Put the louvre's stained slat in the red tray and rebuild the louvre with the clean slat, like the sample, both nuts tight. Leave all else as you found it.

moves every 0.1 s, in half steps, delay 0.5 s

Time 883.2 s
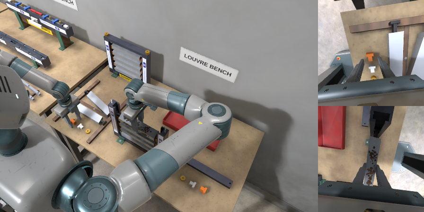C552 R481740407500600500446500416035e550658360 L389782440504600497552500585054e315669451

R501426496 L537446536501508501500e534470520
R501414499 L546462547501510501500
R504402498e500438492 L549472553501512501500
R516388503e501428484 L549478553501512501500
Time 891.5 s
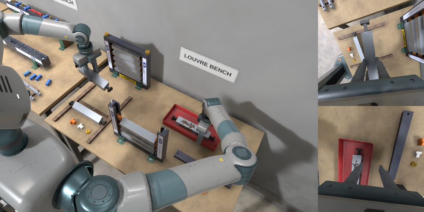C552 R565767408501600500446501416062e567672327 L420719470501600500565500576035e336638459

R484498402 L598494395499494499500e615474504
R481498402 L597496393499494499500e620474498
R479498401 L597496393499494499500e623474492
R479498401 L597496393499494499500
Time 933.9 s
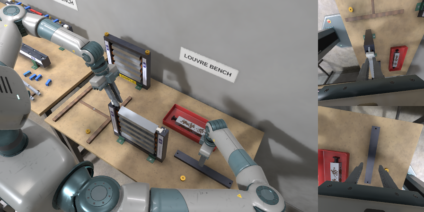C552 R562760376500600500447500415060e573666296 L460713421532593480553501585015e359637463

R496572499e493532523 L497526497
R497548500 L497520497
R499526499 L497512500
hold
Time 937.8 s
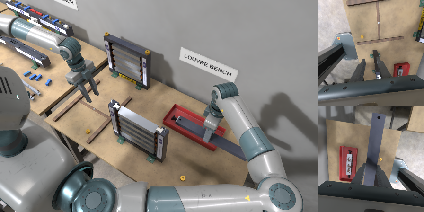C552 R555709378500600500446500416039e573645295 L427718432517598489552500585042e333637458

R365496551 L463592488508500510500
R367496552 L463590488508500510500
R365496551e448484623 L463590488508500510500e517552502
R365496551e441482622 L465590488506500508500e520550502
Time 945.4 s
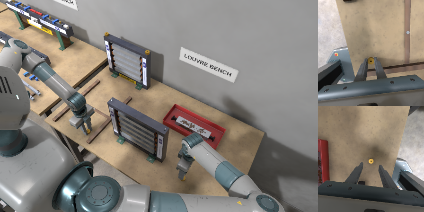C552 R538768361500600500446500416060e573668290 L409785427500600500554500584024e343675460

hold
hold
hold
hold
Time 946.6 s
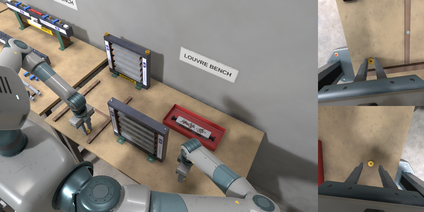C552 R538774361500600500446500416060e572672291 L409785427500600500554500584024e343675460

R500556500
R499550499
R499536499
R499520499
R499508499
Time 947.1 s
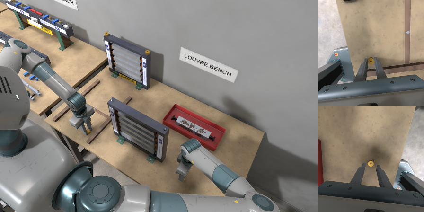C552 R538776361500600500446500416042e572673292 L409785427500600500554500584024e343675460

hold
hold
hold
R499498499500500500460
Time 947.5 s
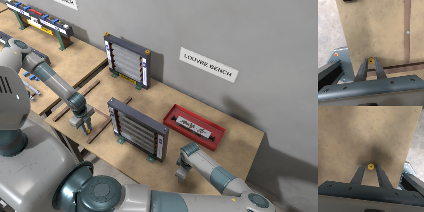C552 R538784361500600500447500415042e571678293 L409785427500600500554500584024e343675460

R499498499500500500460
R499498499500500500464
hold
hold
hold
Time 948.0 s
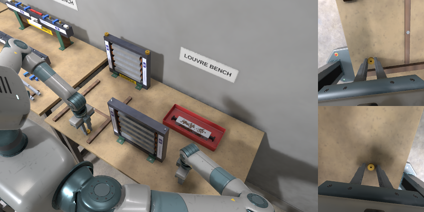C552 R538785361500600500447500415042e571678294 L409785427500600500554500584024e343675460

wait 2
R499482499 L499482499
R499462499501498499500 L499460499500496500500
R497428503501488499500e508462494 L504424501500484500500
R495400506500474500500e510448495 L510394504500468500500
R492378512500450500500e510436501 L520374507500442500500
R488368516499428501500 L529366510500418500500
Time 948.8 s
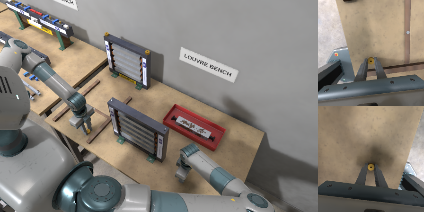C552 R538785361500600500447500415025e571678294 L409785427500600500554500584024e343675460

R484364521500408500500 L537364512500398500500e506434508
R483364525499398499500 L539364514499388501500e515432508
R482362526499392499500 L542364513499384501500
R482364526497390500500 L542364513500382500500
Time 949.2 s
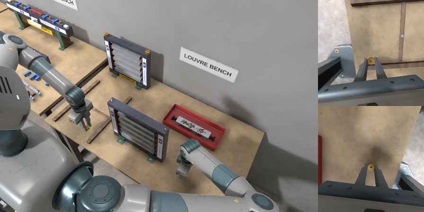C552 R538774362500600501454501411025e572673292 L410773427501600500544500590024e341670461

R482364526497390500500 L542366513500382500500e527432503
R480364525499390501500 L542366513500382500500e528426501
R480364525500390500500 L542366513500382500500e527422500
R477366528500390500500 L543368512500382500500e532422497
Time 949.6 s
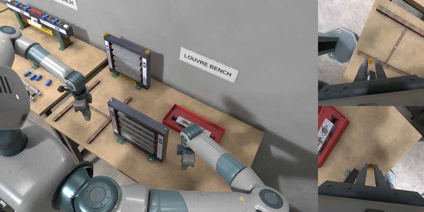C552 R535751366500600501504501400025e573662292 L416750430500600500488500599024e341659462

R468380533500388500500 L554382506500380500500e548426498
R453398543499386499500 L568400494500380500500e569434498
R433426556499386499500 L585428480500382500500e596442498
R418452564499390499500 L600454469500384500500e614452496
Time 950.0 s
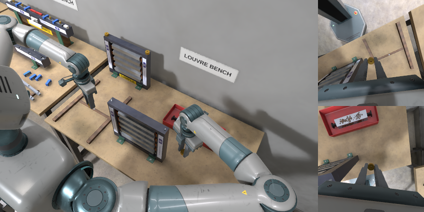C552 R533729370500600500562500422025e574652296 L423728432500600500428500570024e344647462

R417482562500404500500 L597484464500398500500e614472496
R429506552500424500500 L583506467500418500500e596484495
R452514532501454501500 L553514475500448497500e562500497
R474512514501476501500 L526514486
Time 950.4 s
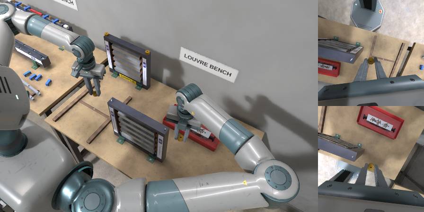C552 R527710376500600500597500475025e572642303 L433709433500600500400500509024e351635462

R489506503501492501500
L498502496500498500500
hold
hold
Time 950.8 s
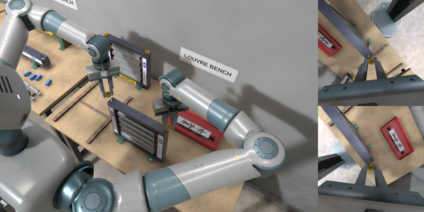C552 R515707386501600500596499527025e569638320 L448707428499600500411499455024e370628461

hold
hold
L497498500
L494500500
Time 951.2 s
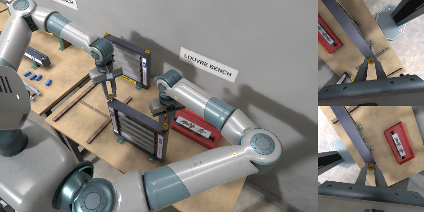C552 R513708387500600500594500534025e568639323 L450708427500600500414500448024e373629461

hold
hold
L499498499
hold
hold
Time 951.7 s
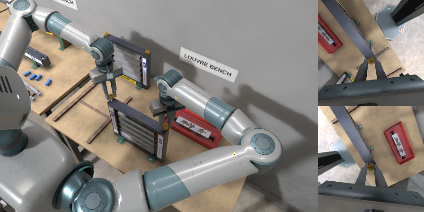C552 R513708387500600500594500533025e568639323 L450708427500600500414500449024e374629461

R499506499 L499506499
R499514499 L499514499
R499518499 L499520499
R499518499 L499520499
R497516497 L499516499
R497514497 L497514497
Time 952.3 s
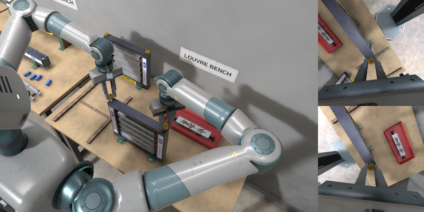C552 R513708387500600500594500533025e568639323 L450708427500600500414500449024e373629461

hold
hold
hold
R499500499500540500500 L499502499500538500500
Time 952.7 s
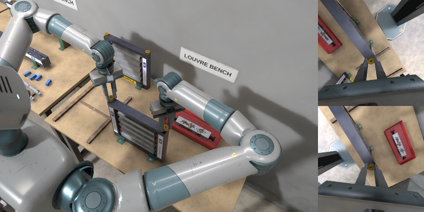C552 R513712388500600500594500533025e568641324 L450712427500600500414500449024e374631462

R499500499500580500500e499492501 L499502499500578500500
R499500499500616500500 L499502499500614500500e499518504
R499500499500632500500 L499502499499634499500
R499500499500640500500 L499502499499642499500e497516503
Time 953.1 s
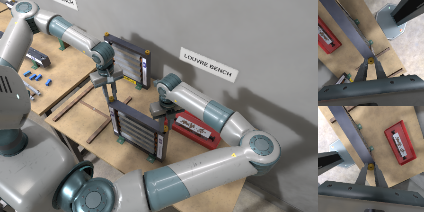C552 R513713388500600500594500533025e568642324 L450713427500600500414500449024e374632462

R499500499500644500500 L497502497500646500500
R499500499500646500500e500494500 L497502497499646499500
R500500497500646500500 L497502497499646499500
R500500497500646500500e497492503 L497502497500646500500
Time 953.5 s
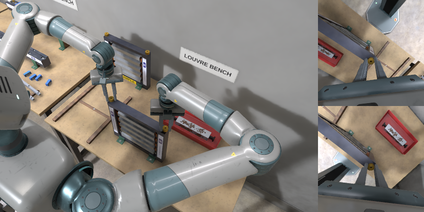C552 R513713388500600500599500489025e568641324 L450713427500600500401500489024e374633462

R500500497500646500500 L497502497500648500500
R500500497500646500500e499490501 L496502499500648500500e499518501
R500500497500646500500 L496502499500648500500
R500500497500646500500 L496502499499646501500
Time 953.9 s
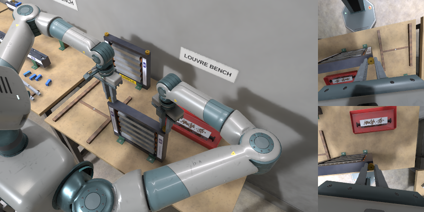C552 R513713388500600500551500414025e568639324 L450713427500600500432500573024e374636463

R500500497501646499500e499490501 L496502499499646501500e501518501
R500500497501646499500 L497502500500646500500
R500500497500646500500 L497502500500646500500
R500500497500646500500e499490501 L497502500500646500500e500516500
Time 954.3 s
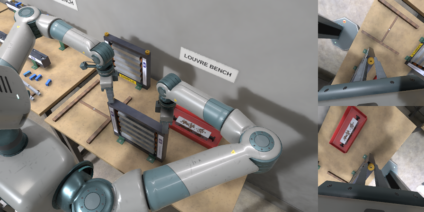C552 R512713388500600500481500402025e568638324 L450713427500600500498500600024e374638463

R498500496500646500500 L497502500500648500500
R498500496501646499500 L497502500500648500500
R498500496500646500500e497488503 L497502500501648501500e500512500
R498500496500646500500 L497502500501646501500
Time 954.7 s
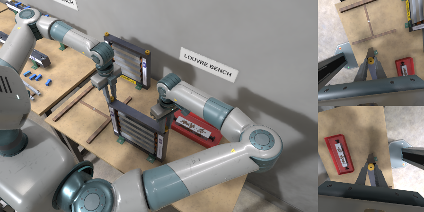C552 R513713388500600500414500448025e568636324 L450713427501600500573500569024e374640463

R498500496500644500500 L497502500500646500500
R498500496500644500500e494486503 L497502500500646500500
R498500496500646500500 L497502500500646500500e503510500
R498500496500646500500 L499502499501646499500
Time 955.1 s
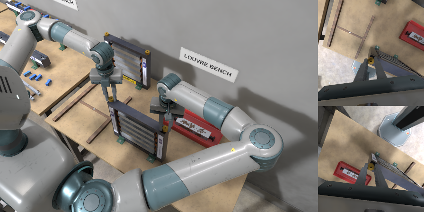C552 R513713388500600500404500529025e567635324 L450713427500600500600500492024e373642464

R497500497500638500500 L499502499501640499500
R497500497500600500500 L499502499500602500500
hold
hold
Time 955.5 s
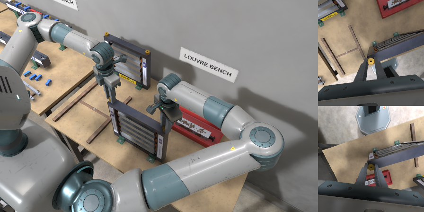C552 R513713388500600500466499594025e567631323 L450713427500600499553499415024e373645464

hold
hold
L499502499501502499500
hold
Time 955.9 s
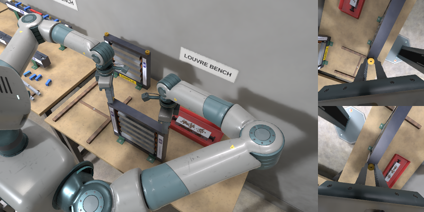C552 R513713388500600500525500597025e566630323 L450713427500600500496500400024e374646464

hold
hold
R497502497500456500510 L499502499500456500510
R497500497499414499500e500508506 L499502499500414500500e501494501
R499500499500378500500 L499500499500378500500
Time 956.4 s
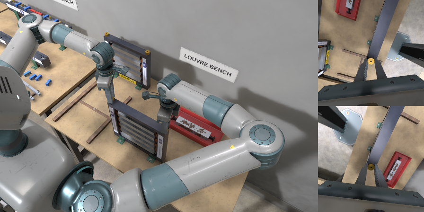C552 R513713388500600500530500595025e566630323 L450713427500600500490500401024e374646464

R499498499500362500500e500512506 L499496499501364499500
R499498499500356500500 L499498499501356499500
R499496499500356500500e503508500 L499498499500354500500
R499498499500356500500 L499498499500354500500e500492500
R499498499500354500500 L499498499500354500500
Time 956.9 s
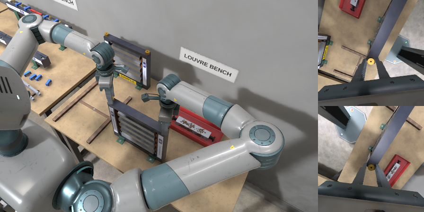C552 R513714387500600500511500599035e567631324 L450714427500600499509499400034e374646464

R499498499500354500500 L499498499500354500500e501486499
R499498499500354500500 L499498499500354500500
R499498499500354500500 L499498499500354500500
R497498497500354500500e500512503 L497498497500356500500e497490500
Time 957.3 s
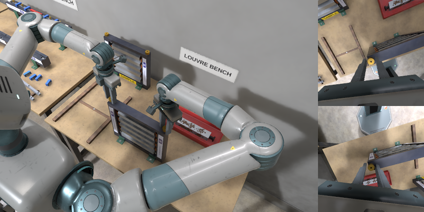C552 R513713387500600500437500577035e567633324 L450713427500600500578500437034e374644464

R497498497500354500500 L497498497500356500500
R497498500500356500500 L499498499500354500500
R499498499500356500500e500510503 L499498499500354500500e497488500
R499498499500354500500 L499498499500354500500
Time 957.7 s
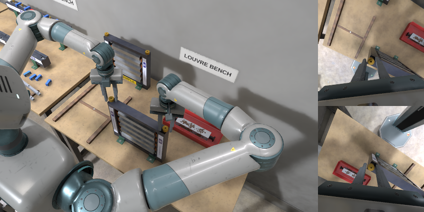C552 R513713388500600500400500505035e567634324 L450713427500600500599500516034e374642464

R499498499500354500500 L499498499501354499500
R497498497500354500500e502512504 L499498499501354499500e501486496
R499498499499354499500 L499498499500356500500
R499498499500354500500 L497498500500356500500
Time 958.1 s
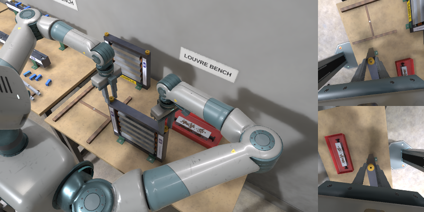C552 R513713387500600500429500429035e568637324 L450713427500600500555500583034e374640463

R497498500500354500500e500508503 L497498497500354500500
R499498499500356500500 L497498497500354500500e503484497
R499498499500356500500 L497498497500354500500
R497498497499354499500 L499498499500354500500
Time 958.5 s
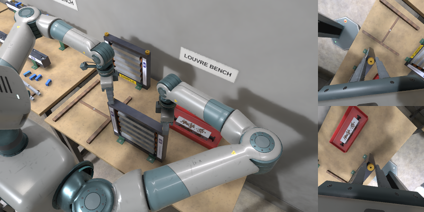C552 R513713387500600500515500401035e568639323 L450713427500600500465500594034e374637463

R497500497499354499500 L499500499500354500500
R499498499500362500500e499510504 L499498499500362500500e503484497
R497498500500400500500 L497498500500402500500
L499498499500446500500
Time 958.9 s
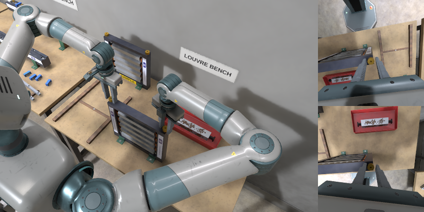C552 R513713388500600500583500445035e568640323 L450713427500600500407500537034e374634463

L499498499
hold
hold
hold
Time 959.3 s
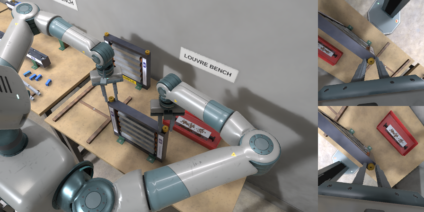C552 R513713387500600500599500514035e568641324 L450713427500600500406500466034e374633462

R499498499500542500466 L497498497500542500466
R499498499500586500500 L497498497500586500500
R499498499500622500500e499494501 L499498499500622500500
R499498499501638499500 L499498499500638500500
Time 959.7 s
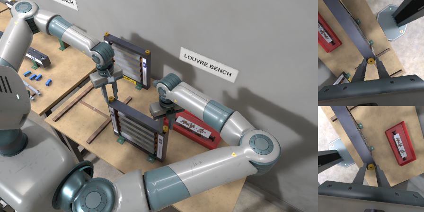C552 R513713388500600500593500537035e568641324 L450713427500600500416500445034e374632462

R499498499501644499500 L497498497500644500500e500516503
R499498499501646499500e499490501 L497498497500646500500
R499498499501646499500 L497498497500646500500
R500498497501644499500 L497498497500646500500
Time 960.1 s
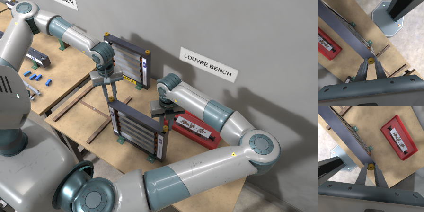C552 R513713388500600500600500500025e568641324 L450713427500600500402500480024e374633462

R500498497501644499500e499490501 L497498497500644500500e500516503
R500498497501646499500 L497498497500644500500
R500498497501646499500 L496498499500646500500
R500498497501646499500e497488503 L496498499500646500500e499514501
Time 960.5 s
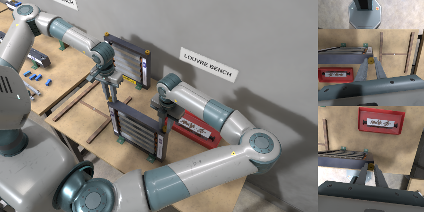C552 R513713388500600500575500434025e568640324 L450713427500600500413500549024e374635463

R500498497501646499500 L496498499500646500500
R500498497500646500500 L496498499500646500500
R500498497500646500500e497488503 L496498499500646500500e500516500
R500498497499646499500 L497498500500646500500
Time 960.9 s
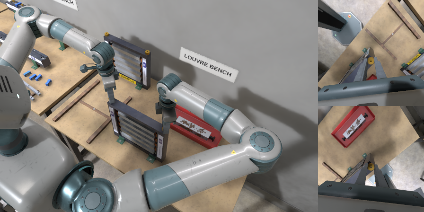C552 R513713388500600500502500400025e568638324 L450713427500600500478500597024e374637463

R500498497499646499500 L497498500500644500500
R498498496499646499500e497488503 L497498500500644500500e499512501
R498498496500646500500 L497498500500646500500
R498498496500646500500 L497498500500646500500
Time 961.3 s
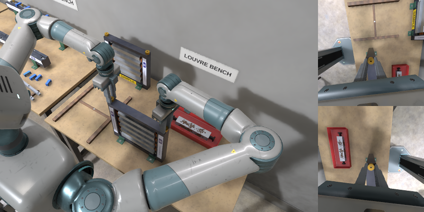C552 R513713388499600500420500440025e568636323 L450713427500600500566500575024e374640463

R498498496500646500500e496488504 L497498500500646500500e500512500
R498498496500644500500 L497498500500646500500
R498498496500644500500 L497498500500646500500
R498498496500646500500e496488504 L497498500500646500500e500510500
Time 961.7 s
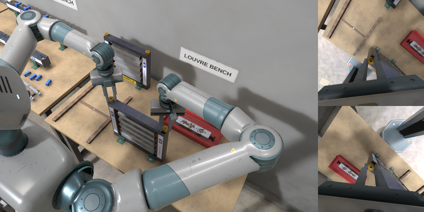C552 R513713388500600500400500508025e567635324 L450713427500600500599500513024e374642464

R498498496500646500500 L499498499500644500500
R497498497500638500500 L499498499500638500500
R497498497500600500500 L499498499500598500500
L499498499500556500500
